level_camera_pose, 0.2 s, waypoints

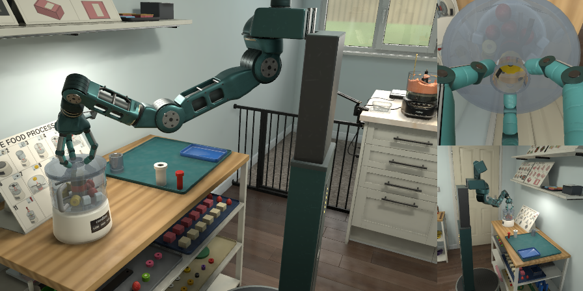R -419 454 1062, -1 100 0, 61 1 -80, 42, tips 0 -29 151, 25 15 151, -26 15 151. Base. Camera 699, 1 35 94, 100 -2 0
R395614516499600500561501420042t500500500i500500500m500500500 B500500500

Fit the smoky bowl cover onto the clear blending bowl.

R395614516499600501558501419027t500516493i481489491m520486489
